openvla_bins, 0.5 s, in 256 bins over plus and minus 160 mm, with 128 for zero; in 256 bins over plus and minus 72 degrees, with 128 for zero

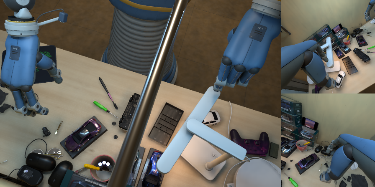R -315 4 847, 14 53 84, -32 83 -46, 100, tips 27 6 198, 42 130 200, 11 133 200, -18 65 106. L 261 -62 804, -8 48 87, 38 -80 47, 65, tips 27 -6 198, 27 -124 199, 11 -70 120, -18 -64 106. Camera 993, 6 -44 -90

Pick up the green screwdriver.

141 97 136 119 147 119 97 128 142 128 128 112 128 128 112 128 128 128 128 46 110 144 125 129 132 58 128 113 125 131 144 114 128 128 128 128 128 128
